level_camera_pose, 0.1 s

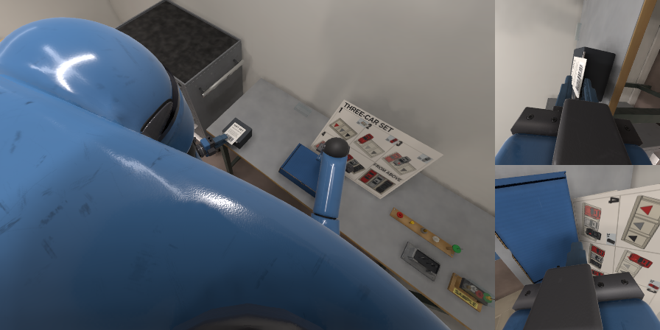R 343 723 342, 26 91 33, 56 -42 71, 0. L -117 806 473, 80 17 57, -11 98 -13, 22. Base. Camera 887, 0 93 38, 100 0 0
R586681336526591533556458571000 L471701368580517557489598487022 B500500500

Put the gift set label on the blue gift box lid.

L471701368580517557489598487000
